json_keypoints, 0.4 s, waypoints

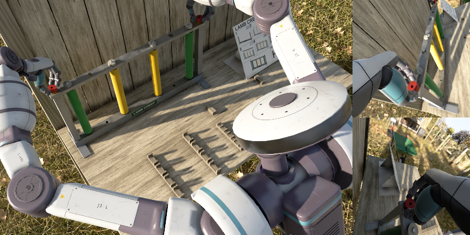R 892 -362 405, 0 0 -100, -54 -84 0, 24, tips 22 31 153, 33 77 155, 8 74 154. L 899 358 408, 2 1 -100, -58 82 0, 26, tips 22 -33 153, 33 -81 154, 8 -77 154. Base. Camera -99 435 1326, 51 -33 -80, -58 -82 -4
{"right": {"points": [891.9, -362.0, 524.7, 903.8, -343.6, 404.6, 879.7, -380.9, 404.7], "thumb": [22.1, 30.8, 153.0], "index": [33.3, 77.3, 154.8], "middle": [8.0, 73.8, 153.6]}, "left": {"points": [897.6, 357.6, 528.0, 886.1, 376.9, 407.9, 912.7, 339.5, 408.1], "thumb": [21.9, -32.9, 153.1], "index": [33.3, -81.0, 154.1], "middle": [8.1, -77.3, 153.6]}, "base": [0.0, 0.0, 0.000]}

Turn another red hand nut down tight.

{"right": {"points": [893.5, -365.4, 525.5, 901.4, -353.3, 405.5, 885.7, -377.5, 405.5], "thumb": [28.6, 66.6, 140.7], "index": [29.9, 55.8, 146.6], "middle": [7.9, 60.7, 147.4]}, "left": {"points": [897.7, 352.9, 527.9, 897.8, 368.0, 407.9, 898.1, 336.8, 408.0], "thumb": [23.5, -46.6, 149.9], "index": [32.7, -77.3, 153.2], "middle": [8.9, -74.2, 152.6]}}
